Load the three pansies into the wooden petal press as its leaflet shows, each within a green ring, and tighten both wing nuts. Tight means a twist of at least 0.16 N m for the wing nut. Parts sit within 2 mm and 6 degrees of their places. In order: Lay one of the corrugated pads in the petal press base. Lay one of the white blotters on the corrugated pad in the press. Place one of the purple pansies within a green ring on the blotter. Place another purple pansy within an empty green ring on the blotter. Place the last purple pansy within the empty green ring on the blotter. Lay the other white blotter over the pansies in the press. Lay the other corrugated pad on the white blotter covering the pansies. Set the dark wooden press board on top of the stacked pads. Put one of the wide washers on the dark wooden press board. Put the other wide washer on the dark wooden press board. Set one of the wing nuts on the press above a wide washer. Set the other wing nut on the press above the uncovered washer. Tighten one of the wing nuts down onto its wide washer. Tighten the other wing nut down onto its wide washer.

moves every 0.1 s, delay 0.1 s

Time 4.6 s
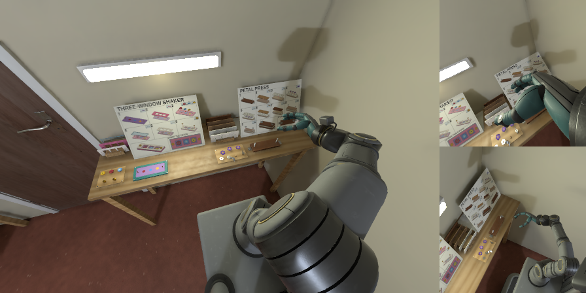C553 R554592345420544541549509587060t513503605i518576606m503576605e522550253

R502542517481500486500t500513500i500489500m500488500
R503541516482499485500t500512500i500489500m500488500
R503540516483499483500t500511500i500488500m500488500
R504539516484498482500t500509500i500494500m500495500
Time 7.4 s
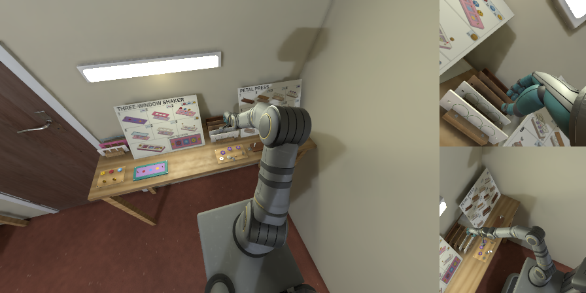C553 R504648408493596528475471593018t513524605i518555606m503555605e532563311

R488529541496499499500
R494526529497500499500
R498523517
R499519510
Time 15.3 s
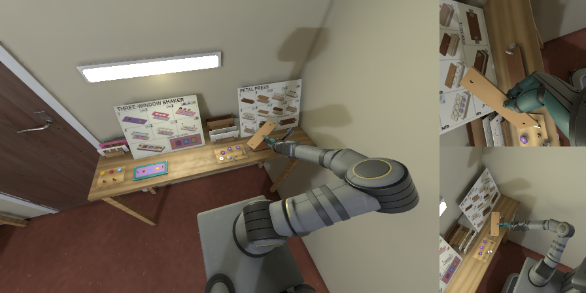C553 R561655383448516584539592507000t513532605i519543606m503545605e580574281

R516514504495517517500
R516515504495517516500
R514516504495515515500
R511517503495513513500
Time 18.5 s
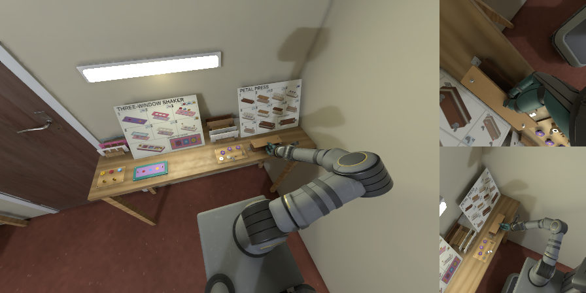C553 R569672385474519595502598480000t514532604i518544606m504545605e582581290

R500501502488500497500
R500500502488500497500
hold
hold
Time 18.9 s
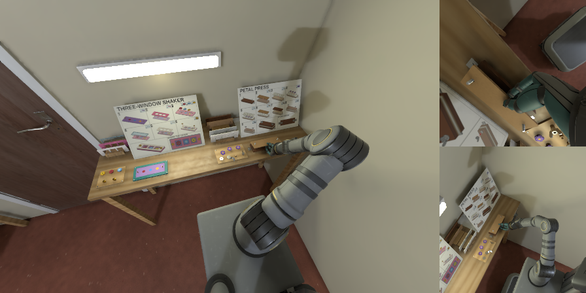C553 R569673385475533591505594467000t514532604i518544606m504545605e568572302

R500500501498500499500
hold
hold
hold
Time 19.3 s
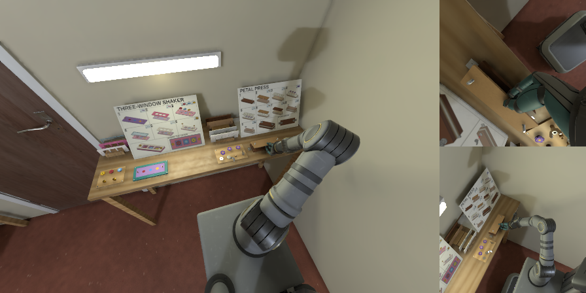C553 R569673385475536590506593465000t514533604i518544606m504545605e563570305

hold
R500499501t501506498i499496498m500499499
Rt500499500i500499500m500499500
R500498501i500501500m500501500
R499497500t500499500i500502500m500502500
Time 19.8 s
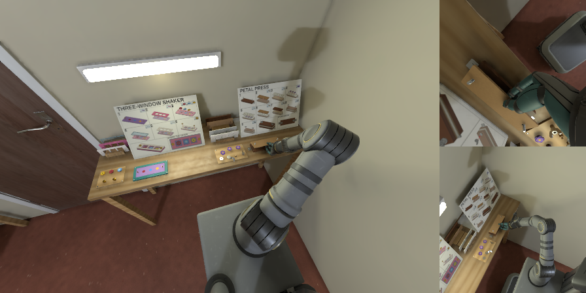C553 R569673385475536590506593465002t513531605i518545606m504546606e563570305

R500497499t500498500i500504501m500503500
R500498497t500498500i500504500m500503500
R501499494t500496500i500509499m500505500e506499493
R502499492t500499500i500505499m500501500e507499491
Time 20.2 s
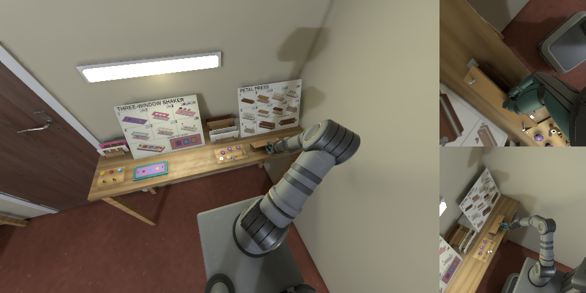C553 R569672384475536590506593465007t513528605i518548606m504549605e563569304

R503499490t500495500i500507499m500505500e507498490
R503498489t500497500e504497491
R502496488i500502500e502494490
R502493488e499492490
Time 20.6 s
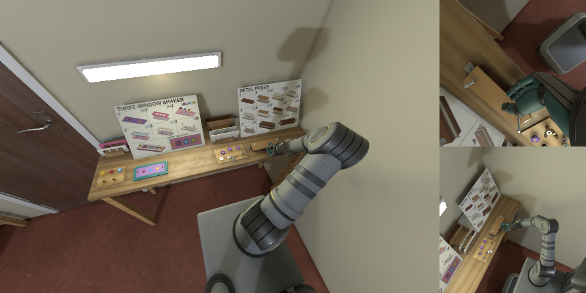C553 R570672381475536590506593465016t513525605i518554605m504553605e565569301

R501489489m499501500e495490490
R499485491
R498486494
R497488497
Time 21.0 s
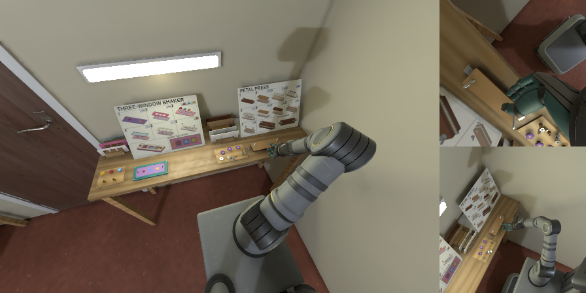C553 R571668377475536590506593465017t513525605i518554606m503555605e564566298

R498493499
hold
hold
hold
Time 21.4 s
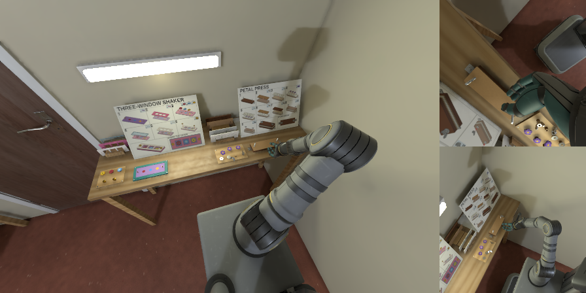C553 R570666377475536590506593465017t513525605i518554606m503555605e561563297

R496495500502494497500
R492491499504488493500
R489488498506483489500
R488488498506481488500
R487489499506480487500
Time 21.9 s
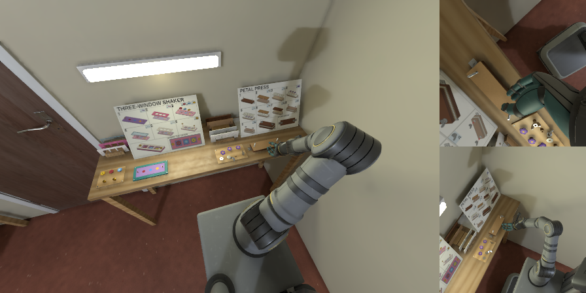C553 R567663376466534588518594471017t513525605i518554606m503555605e561562293

R485489501506480487500
R484491502506481487500
R483491503506481487500
R483493503506481487500
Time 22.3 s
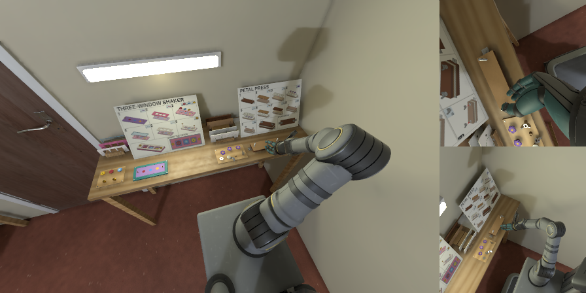C553 R562659376452534581538591484017t513525605i518554606m503555605e561561291

R482494504506481487500
R481495505506481487500
R480496505506481487500
R480496506506481487500
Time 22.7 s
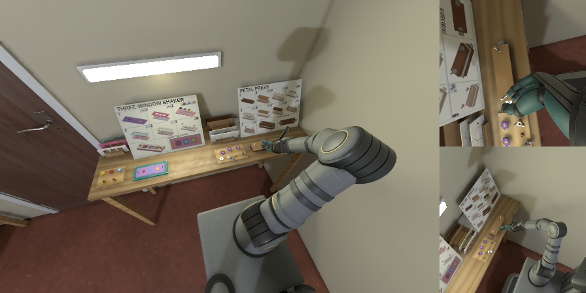C553 R556658377442537572552585498017t513525605i518554606m503555605e562561289

R480496506506481487500
R480496506507481486500
R480496506507482486500
R479496505506482486500
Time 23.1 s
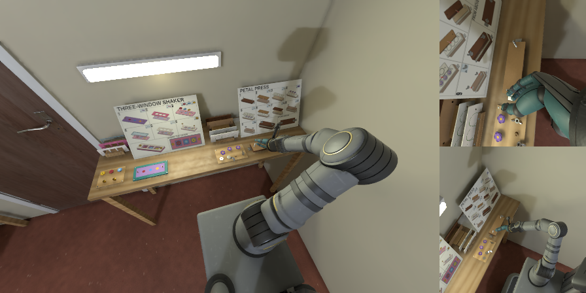C553 R549656378433542561563576517017t513525605i518554606m503555605e563561289

R479496505506482487500
R479496506506481487500
R479496506506481487500
R480496506506482486500
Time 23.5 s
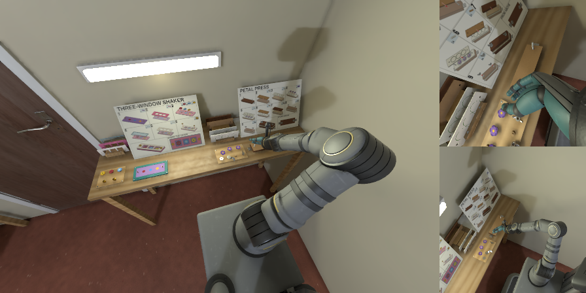C553 R542655379428549550569563536017t513525605i518554606m503555605e564562290

R480496506506482486500
R480496507506482486500
R480496507507482486500
R480497507507482485500
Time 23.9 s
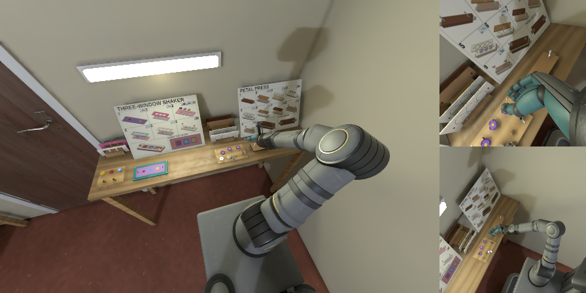C553 R535654381428558538568548555017t513525605i518554606m503555605e562561292

R480497507507482485500
R480497508506482485500
R481497508506483485500
R481497508506483485500
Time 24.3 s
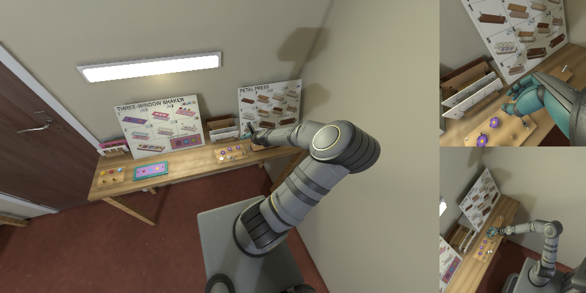C553 R527654383433569526560530574017t513525605i518554606m503555605e558561296

R481497508506483485500
R482497508507483485500
R482497508507483485500
R482497508507484484500
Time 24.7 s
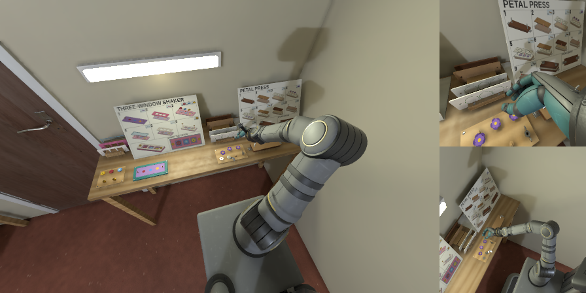C553 R522653386441579519548514587017t513525605i518554606m503555605e553560298

R482498508507484484500
R482498508507484484500
R483498509507483484500
R483498509506483484500
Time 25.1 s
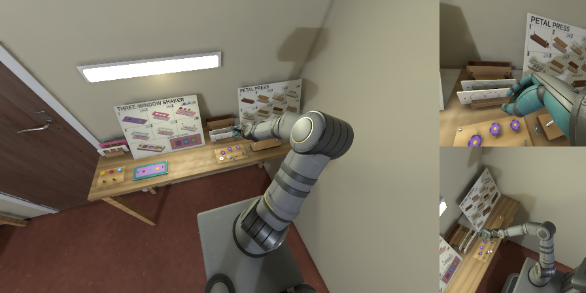C553 R517653388452586516533501594017t513525605i518554606m503555605e549559301

R484498510506484484500
R485499510507484484500
R487499512507484484500
R489501512507484484500
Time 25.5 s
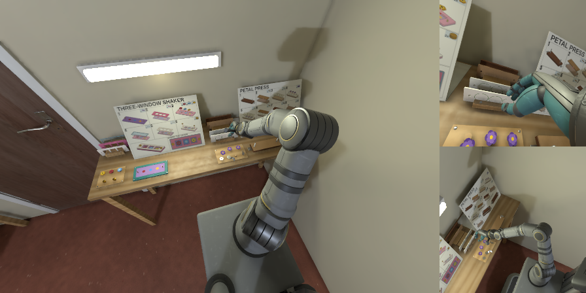C553 R511652391466593515513489598017t513525605i518554606m503555605e543559303

R490501514507485483500
R491503514507485483500
R491504515507485484500
R493510515506487486500
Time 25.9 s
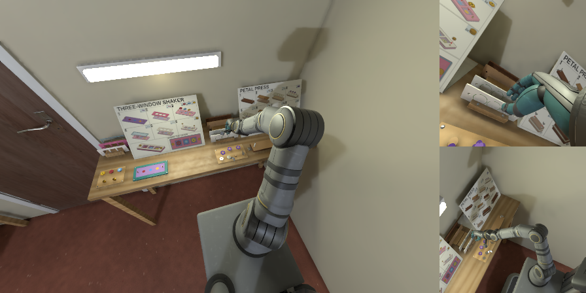C553 R508653395482597518492480598017t513525605i518554606m503555605e538560307

R494515513505490489500
R496518511503494493500
R497518508502497496500
R498513504
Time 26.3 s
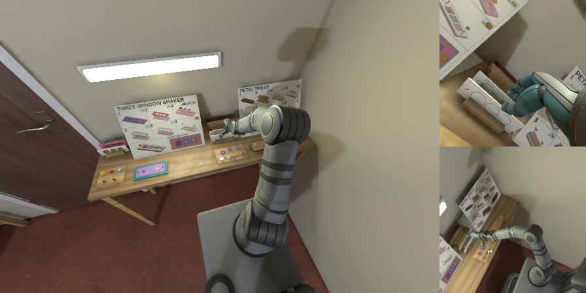C553 R506658400493597523476476594017t513525605i518554606m503555605e535564313

R500507502
hold
hold
hold
